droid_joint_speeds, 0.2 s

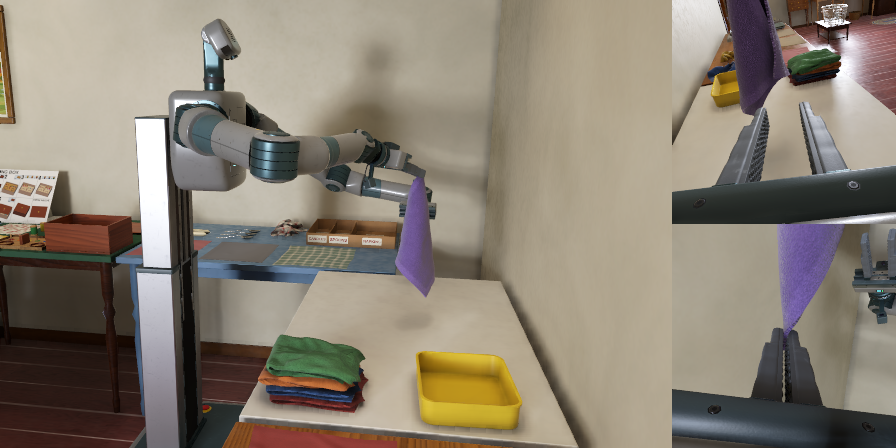R joints 81 52 -85 120 -141 30 -131, 691 -86 1257, 66 67 -34, -71 70 0, 4. L joints 53 28 -49 49 129 -87 -97, 686 139 1043, -16 -96 -24, -99 17 0, 35. Torso joints 870. Base. Camera 611 -1740 1472, -9 97 -22, 99 10 2

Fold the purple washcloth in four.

[0.39, 0.09, -0.31, 0.05, 0.59, -0.23, -0.40, 0.95, -0.04, 0.07, 0.03, 0.29, 0.03, -0.01, 0.12, 0.72, 0.000, 0.000, 0.000, 0.00]
